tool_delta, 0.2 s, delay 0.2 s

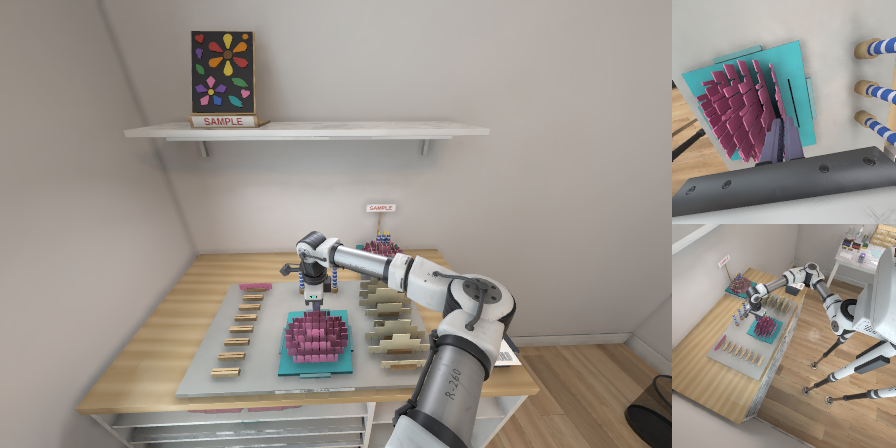R -59 553 468, 1 100 0, -2 0 100, 5. Base. Camera 654, 0 49 87, 100 0 0

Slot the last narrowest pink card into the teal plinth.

R500500469500500500503 B500500500
